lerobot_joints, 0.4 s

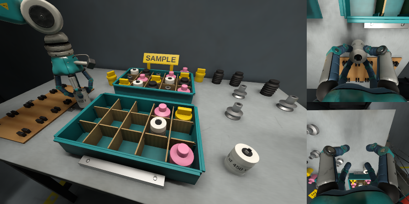R joints 69 84 -67 118 95 -83 -87, 390 -358 199, 0 0 -100, -72 70 0, 56, tips 0 -34 123, 34 0 124, 0 34 123, -35 0 124. L joints 60 73 -76 105 -97 71 -87, 428 362 72, 0 0 -100, -68 -73 -1, 35, tips 0 25 123, 25 0 123, 0 -24 123, -24 0 124. Torso joints 524. Base. Head 14 37. Camera 161 22 283, 78 20 -60, 25 -97 0
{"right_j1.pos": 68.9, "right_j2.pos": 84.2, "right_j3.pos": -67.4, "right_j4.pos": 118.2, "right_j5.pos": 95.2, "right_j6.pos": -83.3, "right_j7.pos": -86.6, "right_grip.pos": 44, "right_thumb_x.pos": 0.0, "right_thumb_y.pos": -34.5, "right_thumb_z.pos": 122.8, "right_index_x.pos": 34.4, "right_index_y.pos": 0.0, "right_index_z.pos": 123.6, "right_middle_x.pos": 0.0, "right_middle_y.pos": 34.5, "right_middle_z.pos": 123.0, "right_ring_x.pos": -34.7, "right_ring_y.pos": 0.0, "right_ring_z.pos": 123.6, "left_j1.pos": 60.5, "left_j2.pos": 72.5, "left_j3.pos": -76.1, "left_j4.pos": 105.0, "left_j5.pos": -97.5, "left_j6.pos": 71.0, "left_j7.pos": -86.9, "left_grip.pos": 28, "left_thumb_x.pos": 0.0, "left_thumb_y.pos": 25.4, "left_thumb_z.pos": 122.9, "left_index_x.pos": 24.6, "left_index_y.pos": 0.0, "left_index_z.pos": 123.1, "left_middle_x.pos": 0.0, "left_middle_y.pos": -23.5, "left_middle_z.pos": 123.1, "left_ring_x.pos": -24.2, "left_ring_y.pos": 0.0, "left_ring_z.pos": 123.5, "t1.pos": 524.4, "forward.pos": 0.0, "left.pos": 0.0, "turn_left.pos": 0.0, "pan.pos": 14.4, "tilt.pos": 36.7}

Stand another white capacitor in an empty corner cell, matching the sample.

{"right_j1.pos": 68.9, "right_j2.pos": 84.2, "right_j3.pos": -67.4, "right_j4.pos": 118.2, "right_j5.pos": 95.2, "right_j6.pos": -83.3, "right_j7.pos": -86.5, "right_grip.pos": 45, "right_thumb_x.pos": 0.0, "right_thumb_y.pos": -34.5, "right_thumb_z.pos": 122.7, "right_index_x.pos": 34.5, "right_index_y.pos": 0.0, "right_index_z.pos": 123.6, "right_middle_x.pos": 0.0, "right_middle_y.pos": 35.0, "right_middle_z.pos": 123.5, "right_ring_x.pos": -34.8, "right_ring_y.pos": 0.0, "right_ring_z.pos": 123.5, "left_j1.pos": 64.3, "left_j2.pos": 73.9, "left_j3.pos": -72.9, "left_j4.pos": 108.8, "left_j5.pos": -93.9, "left_j6.pos": 76.4, "left_j7.pos": -65.8, "left_grip.pos": 17, "left_thumb_x.pos": 0.0, "left_thumb_y.pos": 8.1, "left_thumb_z.pos": 114.9, "left_index_x.pos": -1.3, "left_index_y.pos": 0.0, "left_index_z.pos": 109.8, "left_middle_x.pos": 0.0, "left_middle_y.pos": 2.8, "left_middle_z.pos": 109.4, "left_ring_x.pos": 2.8, "left_ring_y.pos": 0.0, "left_ring_z.pos": 109.3, "t1.pos": 524.4, "forward.pos": 0.0, "left.pos": 0.0, "turn_left.pos": 0.0, "pan.pos": 14.4, "tilt.pos": 36.7}
